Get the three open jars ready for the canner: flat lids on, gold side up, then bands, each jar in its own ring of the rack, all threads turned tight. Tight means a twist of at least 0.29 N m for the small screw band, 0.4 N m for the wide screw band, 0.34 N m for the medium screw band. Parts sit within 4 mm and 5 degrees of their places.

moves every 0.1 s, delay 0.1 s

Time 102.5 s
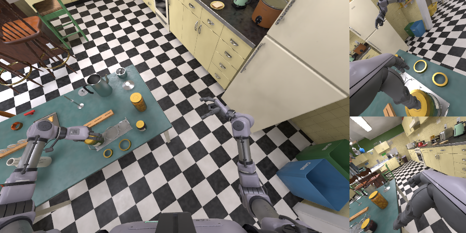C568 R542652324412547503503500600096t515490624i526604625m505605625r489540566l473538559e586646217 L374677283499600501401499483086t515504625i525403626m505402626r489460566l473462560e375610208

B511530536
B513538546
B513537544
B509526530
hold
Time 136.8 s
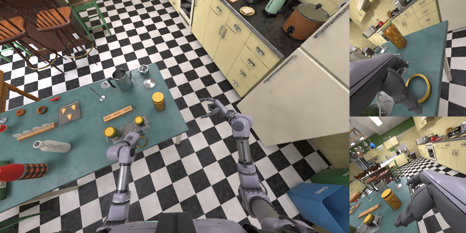C568 R540650322412547504505500600090t515494624i525599625m505599625r489540566l473538559e582645214 L436704284500600500464500407096t515511623i526395624m505395625r489460566l473462560e439647183

hold
hold
L500512499500501501500t500499500m500502500
L499524499i500501500
L500525499m500501500
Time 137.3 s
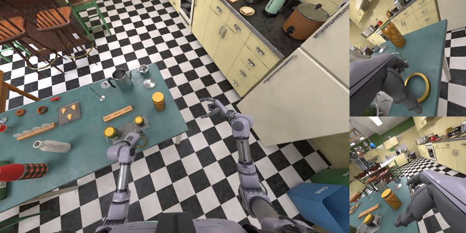C568 R540650322412547504505500600090t515494624i525599625m505599625r489540566l473538559e582645214 L436707284500600500464500407096t515510623i526396625m505396625r489460566l473462560e439647184

L500519500
L500510500
hold
hold
hold
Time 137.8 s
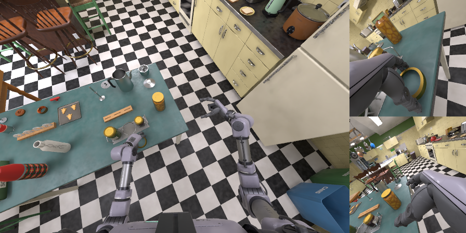C568 R540650322412547504505500600090t515494624i525599625m505599625r489540566l473538559e582645214 L436715284500600500463500407096t515510623i526398625m505397625r489460566l473462560e439647185

Lt500495501i500503500m500502500
Lt500492501i499507500m500506500
L500500500500501500500t500492501i499509500m500509500
Lt500495500m500510500
L500495501t500501500i500501500m500505500
L502488502500501499500t500498500i500502500m500500501
L507476507500503499500t501488501i500506501m500503500r500500499l500500499
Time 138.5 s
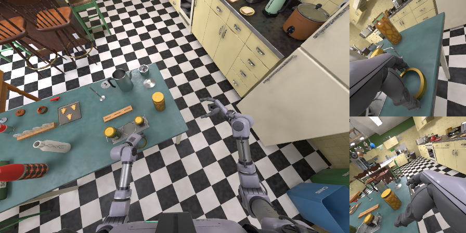C568 R540650322412547504505500600090t515494624i525599625m505599625r489540566l473538559e582645214 L436713284500600500462500407083t515504624i525406625m505406625r489460566l473462560e439647186

L513466513500506500500t501479501i499510501m500507500r500500497l500500497
L518456523501507500500t501476501i499513501m500511499
L520450530501507500500r500500497l500500498
L519450535501506500500t501477500i499514500m500512499r500500497l500500498
L517451538500505500500l500500498
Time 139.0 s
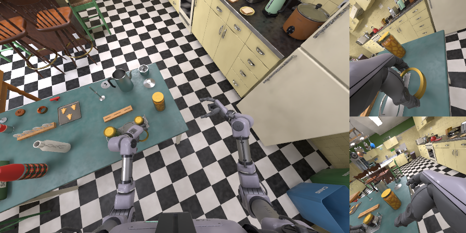C568 R540650322412547504505500600090t515494624i525599625m505599625r489540566l473538559e582645214 L443693294500600501453501412079t514500625i525406625m505406625r489460562l473462556e444649193

L516452542499504500500r500500497l500500498
L514454543499503500500
L512461538t502476500i499513501r500499497l500499498
L510467532499501500500
L508477522
